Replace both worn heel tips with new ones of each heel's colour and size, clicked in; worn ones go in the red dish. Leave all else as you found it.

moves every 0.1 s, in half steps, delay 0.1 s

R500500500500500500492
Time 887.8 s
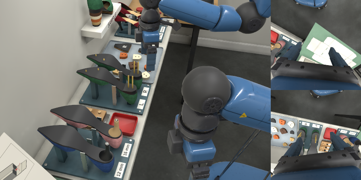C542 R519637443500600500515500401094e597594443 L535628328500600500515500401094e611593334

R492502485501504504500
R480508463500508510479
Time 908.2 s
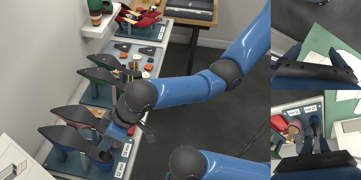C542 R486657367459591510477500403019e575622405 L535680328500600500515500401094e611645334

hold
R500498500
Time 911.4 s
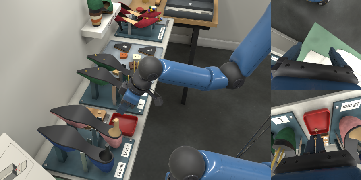C542 R495678419459591510477500403010e594645433 L535680328500600500515500401094e611645334

hold
R501510494
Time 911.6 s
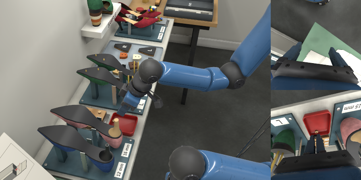C542 R495678419459590510477500403010e594645433 L535680328500600500515500401094e611645334

R502524488
R502530486
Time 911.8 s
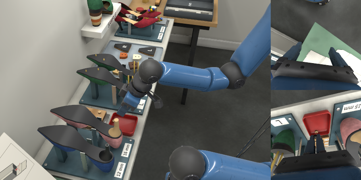C542 R495679418459591510477500403010e595645433 L535680328500600500515500401094e611645334

R502532488
R504528489
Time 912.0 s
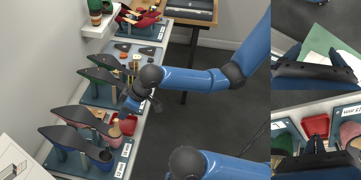C542 R496683416459590510477500403010e595645433 L535680328500600500515500401094e611645334

R504524489500500500516
R503514493
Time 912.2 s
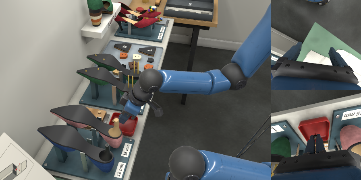C542 R496685415459590510477500403010e596645433 L535680328500600500515500401094e611645334

hold
hold
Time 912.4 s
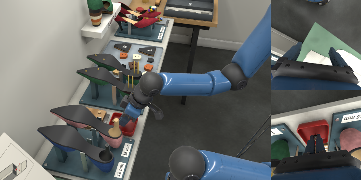C542 R496687414459591510477500403010e596645432 L535680328500600500515500401094e611645334

hold
hold
